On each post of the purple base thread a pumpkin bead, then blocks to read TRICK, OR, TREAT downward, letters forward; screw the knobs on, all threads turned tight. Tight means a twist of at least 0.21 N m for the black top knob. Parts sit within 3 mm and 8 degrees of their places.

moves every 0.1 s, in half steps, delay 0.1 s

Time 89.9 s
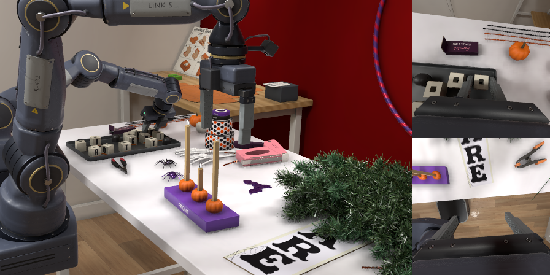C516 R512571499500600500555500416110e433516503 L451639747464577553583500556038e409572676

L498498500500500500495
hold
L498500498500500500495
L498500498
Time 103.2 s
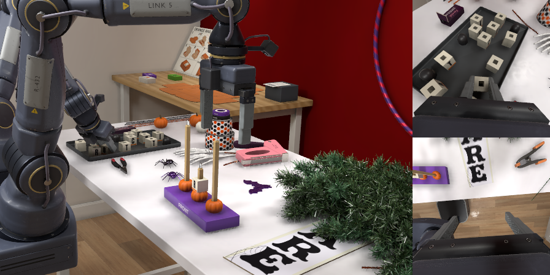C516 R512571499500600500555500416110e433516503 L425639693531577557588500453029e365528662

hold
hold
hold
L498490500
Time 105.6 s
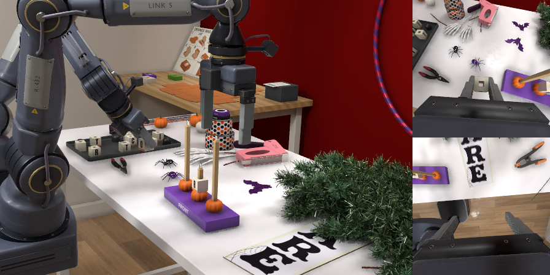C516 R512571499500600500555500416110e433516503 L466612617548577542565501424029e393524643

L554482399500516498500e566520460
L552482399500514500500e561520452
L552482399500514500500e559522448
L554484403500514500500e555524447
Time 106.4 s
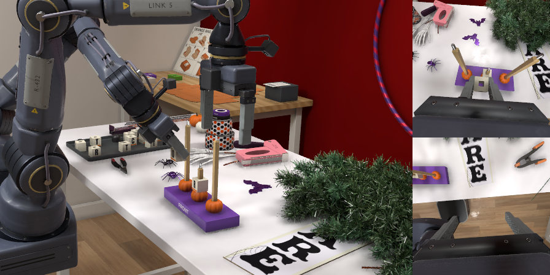C516 R512571499500600500555500416110e433515503 L491606580556577532549500413029e417533624

L561496516
L533496518
L513498511
hold
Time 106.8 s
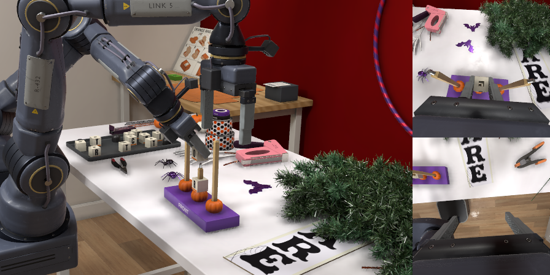C516 R512571499500600500555500416110e433516503 L502605582556577531548500412029e422538622

hold
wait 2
L496498502
L494496502
hold
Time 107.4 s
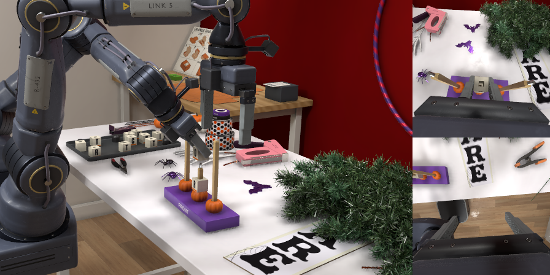C516 R512571499500600500555500416110e433516503 L503605582556576531548500412029e422538622

hold
hold
L498510500500502500500
L498522500
L498530502
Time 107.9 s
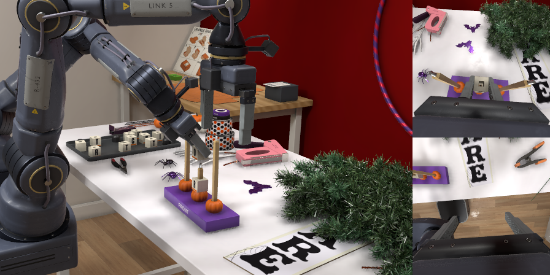C516 R512571499500600500555500416110e433516503 L502606582557576531548500412029e422538622

L496530500
L496534500
L496538500
L496534500
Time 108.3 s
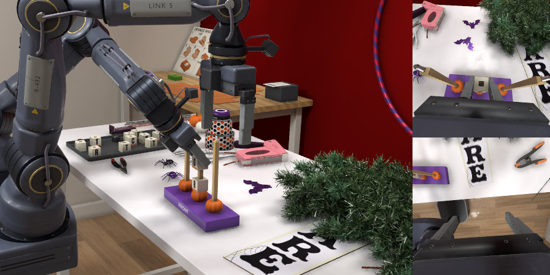C516 R512571499500600500555500416110e433516503 L503612582557576531547500412029e424540622

L496526500498500502500
hold
hold
L496498500
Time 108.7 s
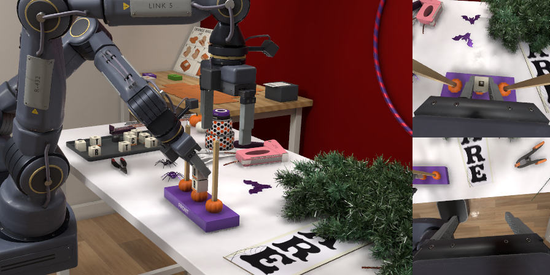C516 R512571499500600500555500416110e433516503 L503618582556577530547500412029e426542622

hold
L496498500500500500510
L496498500500500500509
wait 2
L494498498
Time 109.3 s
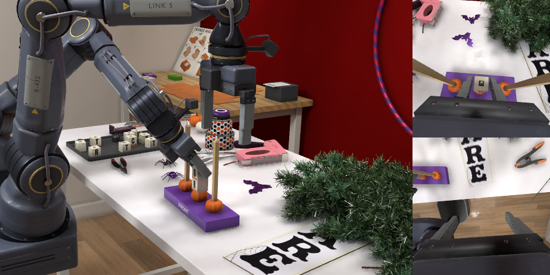C516 R512571499500600500555500416110e433516503 L502618582556577530547500412039e426542622

L479494491e500498500
L461490482e492490498
L435486482e480476499
L415488493e468466506
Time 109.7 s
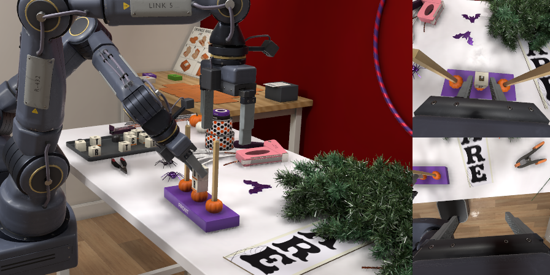C516 R512571499500600500555500416110e433516503 L499617580556577530547500412038e425541622

L416488533500498500500e456462533
L428494574e445464557
L440498602e438468572
L440500608500496500500e432470572
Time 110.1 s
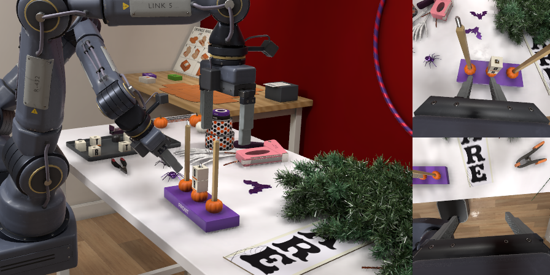C516 R512571499500600500555500416110e433516503 L483615585556577530548500412038e416534628

L446500605
L451502609
L457504611500498500500
L461506615500496500500
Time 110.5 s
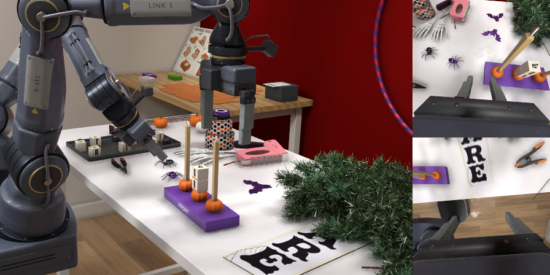C516 R512571499500600500555500416110e433516503 L473616607556577531549500413038e401528642

L467506614
L471506612
L471506616500498502500
L473506616500496500500
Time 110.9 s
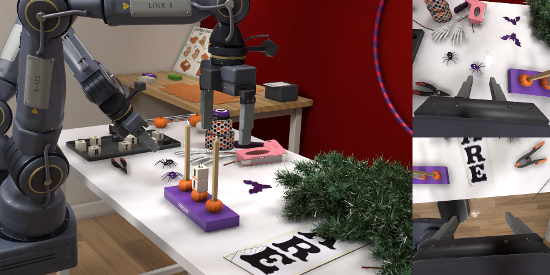C516 R512571499500600500555500416110e434516503 L466617630556577532550499414038e385524650

L473508616
L473508616502496500500e447502519
L473506616
L475506614500498500500
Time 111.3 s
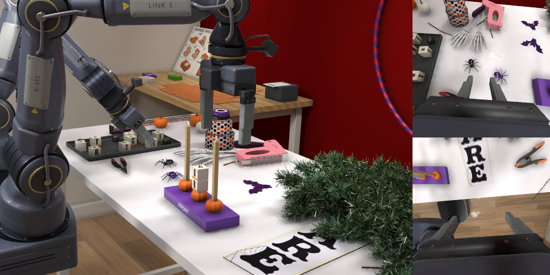C516 R512571499500600500555500416110e434516503 L460619657555577534552500415038e370524655

L471508616500498500500
L473506614500496500500
L473506612
L473508616
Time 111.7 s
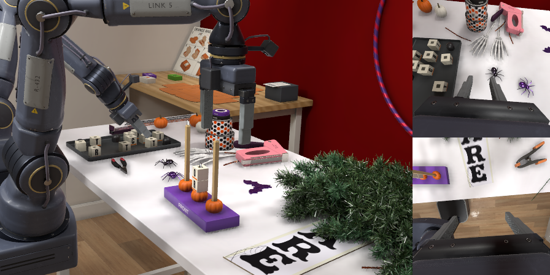C516 R512571499500600500555500416110e434516503 L456621677554577534553500415038e365524656

L473508614500498498500
L473506616502496498500
L473506616
L475506612
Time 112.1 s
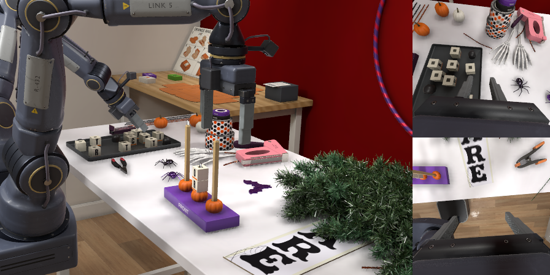C516 R512571499500600500555500416110e433516503 L450623704554577535555500417038e360530664

L473506614500498500500
L473506614e462564560
L474506604500498500500e467564554
L477506590502498500500e475558544
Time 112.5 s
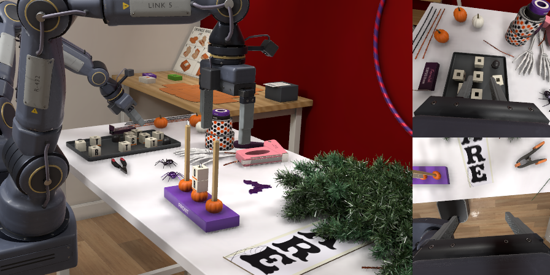C516 R512571500500600500555500416110e433516503 L446624724553577536556499417038e354539673

L484504565e488542529
L490502541e495526518
L495498520
hold
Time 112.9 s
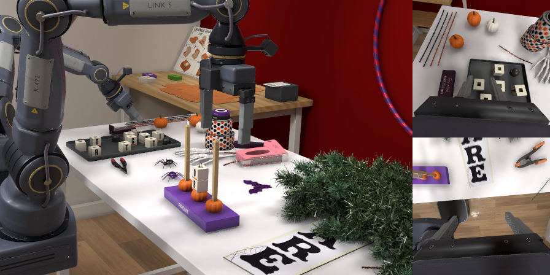C516 R512571500500600500555500416110e433516503 L442626739553577536557500418038e350548680

hold
hold
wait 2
L502498496
hold
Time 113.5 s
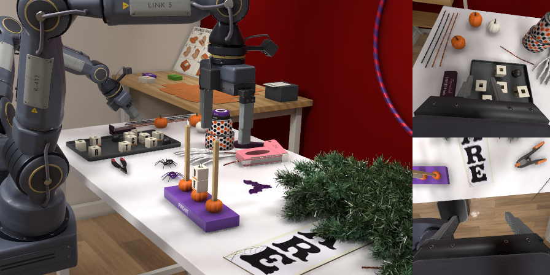C516 R512571500500600500555500416110e433516503 L442625740553576537557500418038e350549680

L502498496
hold
hold
L498512498
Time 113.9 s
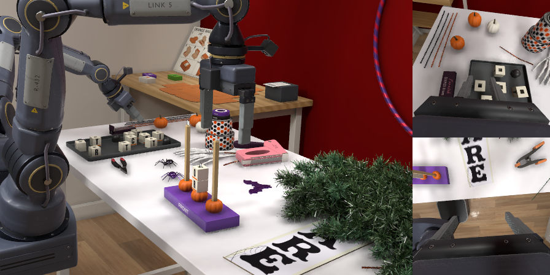C516 R512571500500600500555500416110e433516503 L443625739553576537557500418038e351548680

L498526498
L498540498500502500500
L500544500
L498544500
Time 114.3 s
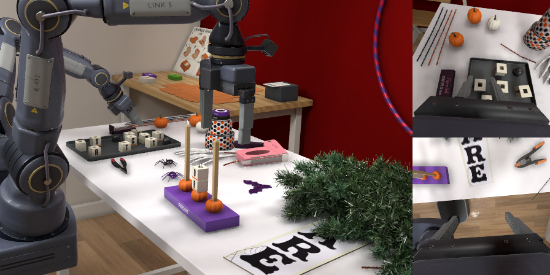C516 R512571500500600500555500416110e433516503 L443631739553576536556500417038e352551682

L500534498
L498524498
L500516498
L498510500
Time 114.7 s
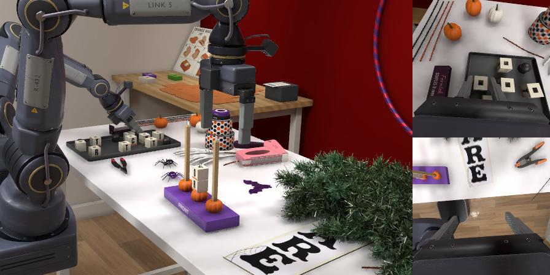C516 R512571500500600500555500416110e433516503 L443638739553576536556500417038e354553683

hold
L498498498
hold
L498498498500500500495
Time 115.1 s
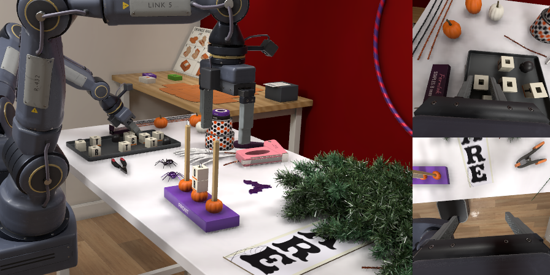C516 R512571500500600500555500416110e433516503 L443639739553576536556500417038e354553684

hold
L500498500500500500495
L500498500500500500495
L500498498500500500495
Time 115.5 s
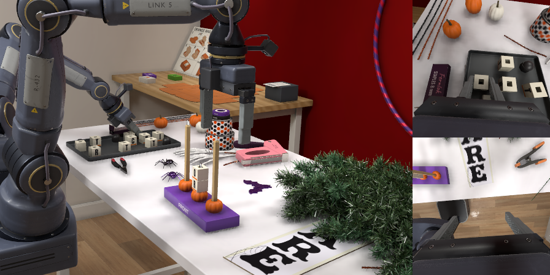C516 R512571500500600500555500416110e433516503 L443639740553577536556500417031e354554684

L498498498500500500495
hold
hold
L498494498500500500495
L500478498
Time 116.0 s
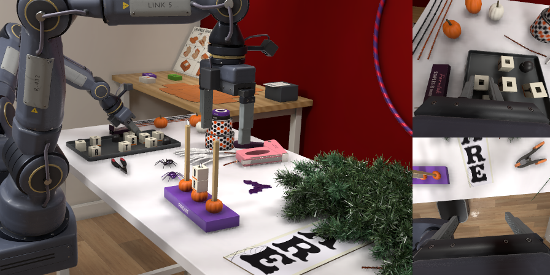C516 R512571500500600500555500416110e433516503 L443639739553577536556500417030e354553683

L500460500500502500504
L500444500500508500500
L502442498500514500500
L506456498500526500500
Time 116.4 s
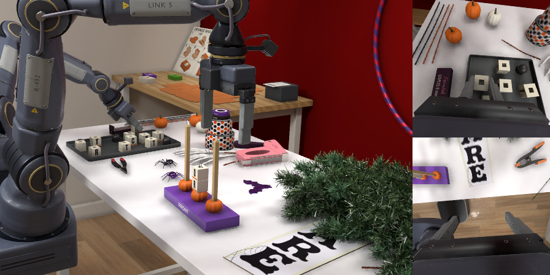C516 R512571500500600500555500416110e433516503 L443633740554577535555500416029e352552682

L510478499500534498500e465558524
L510494499500538498500e472572530
L508496500500540500500
L508496498500540500500
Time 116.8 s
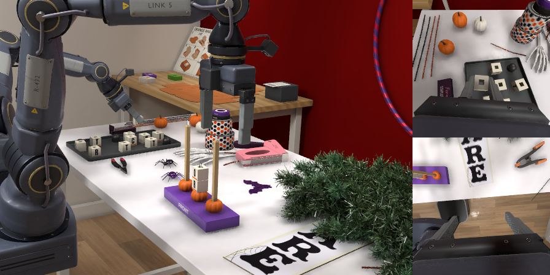C516 R512571500500600500555500416110e433516503 L445627739560577523535500406029e345561686

L508498498500540500500
L508498498500540498500
L508498496500538498500
L508498496502538500500
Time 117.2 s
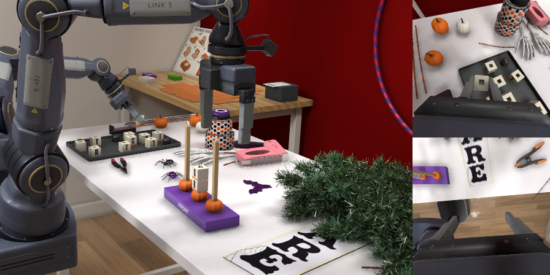C516 R512571500500600500555500416110e433516503 L446627739564577504507499400029e346572690

L508498498502538500500
L506502498500540500500
L506508498500538500500
L504520498500532500500
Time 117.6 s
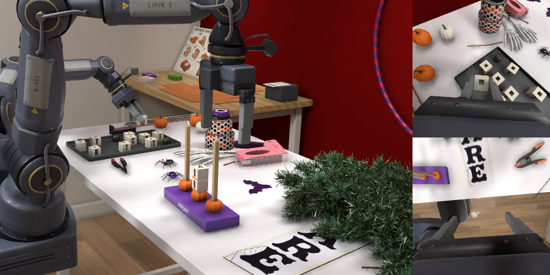C516 R512571500500600500555500416110e433516503 L448627739563576484476500403029e356582694

L502534498500524500500
L500544498
L500544498502504502500
L498534498
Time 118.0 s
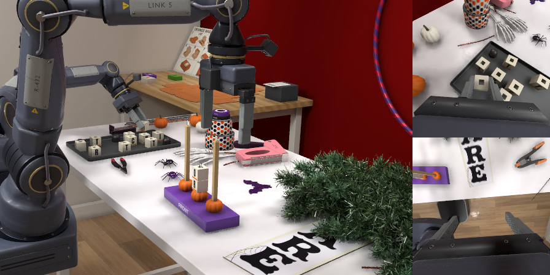C516 R512571500500600500555500416110e433516503 L449633739560576476463499407029e361586694

L500524498
L498512498
hold
hold
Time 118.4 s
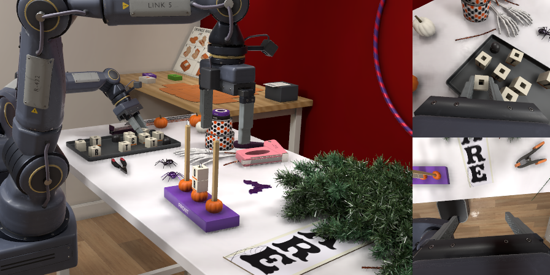C516 R512571500500600500555500416110e433516503 L449639739559577476463500407029e361589695

hold
L500498500500500498510
L500498500500500498509
hold
hold
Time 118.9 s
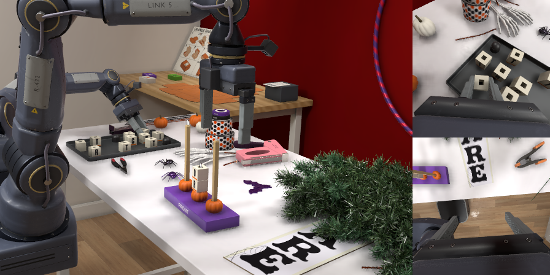C516 R512571500500600500555500416110e433516503 L449639739560576476463500407029e361589695

hold
hold
L498486498
L498468498
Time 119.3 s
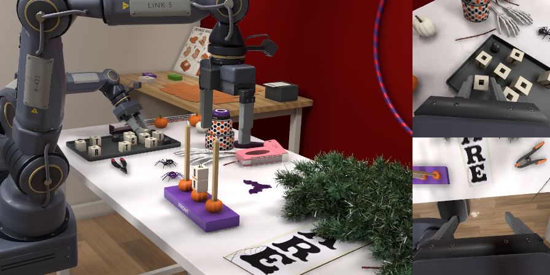C516 R512571500500600500555500416110e433516503 L449639739560576476463500407038e361589695

L500448498500496500500e496482498
L500438498500488500500e484472497
L500448500500476500500
L502466500500466500500
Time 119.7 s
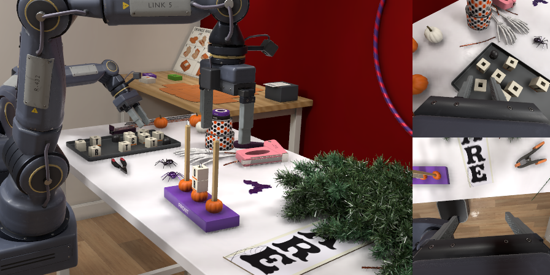C516 R512571500500600500555500416110e433516503 L449629739561576479468500405038e360585694

L502486500500462500500
L502494502500462500500
L500496502500460500500
L500496502500458500500
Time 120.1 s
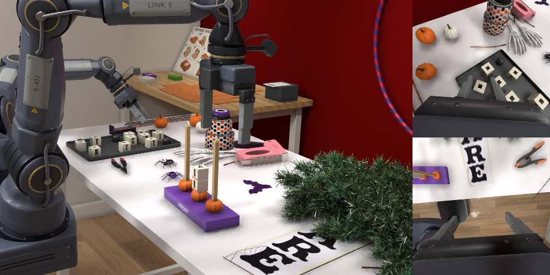C516 R511571500500600500555500416110e433516503 L450626740564577496494500400038e352578692

L498496500500460500500
L498496502500460500500
L498496502500460500500
L500498502500460500500
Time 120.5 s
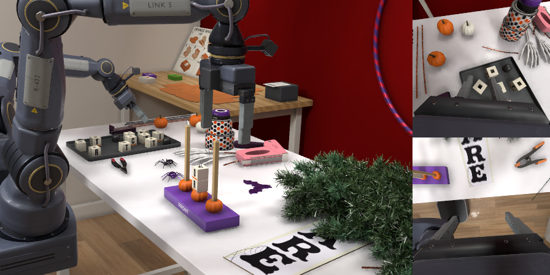C516 R512571500500600500555500416110e433516503 L449626740562577515523500403038e348568689

L498498500500458500500
L498496500500458500500e527444476
L498496500500460500500
L498498500500460500500
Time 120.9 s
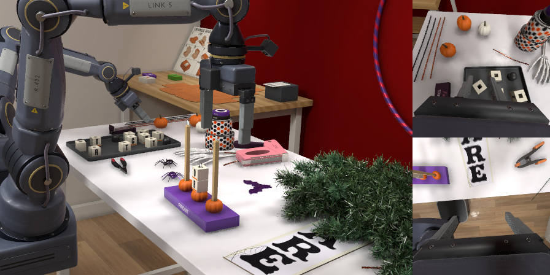C516 R512571500500600500555500416110e433516503 L449626741554577534553500415038e354554684

L496496500500460500500
L494496500500460500500
L494496498500460500500
L494498498500458500500
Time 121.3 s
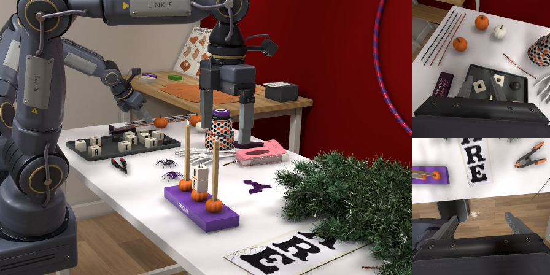C516 R512571500500600500555500416110e433516503 L449626741545577546572500431038e362545679

L496496498500460500500
L496498500500462500500
L494498500500470500500
L496498498500482500500
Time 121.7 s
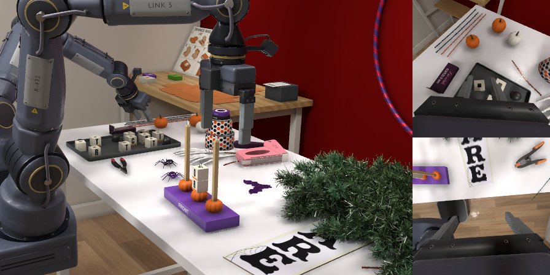C516 R512571500500600500555500416110e433516503 L448626741529577557589500455038e374539673

L498498498500490500500
L496498500500492500500
L498498498500492500500
L498498498500494500500
